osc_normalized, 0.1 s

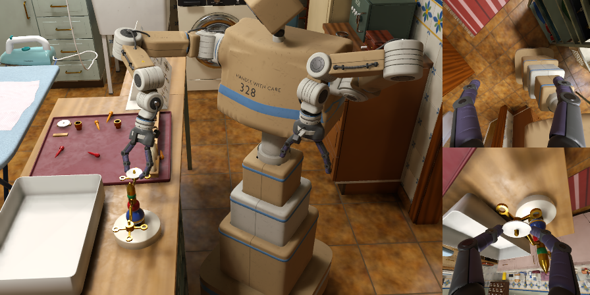R 493 -255 956, 46 -1 -89, 1 100 0, 45, tips 0 -30 146, 0 31 146. L 261 228 1040, 0 0 -100, 0 -100 0, 126, tips 0 75 146, 0 -74 147. Base. Camera 1329 634 1894, -68 -45 -58, -54 84 -1

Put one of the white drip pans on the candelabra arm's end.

[0.000, 0.000, 0.000, 0.000, 0.000, 0.000, 0.19, 0.000, -0.016, 0.000, 0.000, 0.015, 0.000, 0.000, 0.000, 0.000, 0.000, 0.000, 0.000, -1.00, 0.000, 0.000, 0.000, 0.000, 0.000, 0.000, 0.000, 0.000, 0.000]
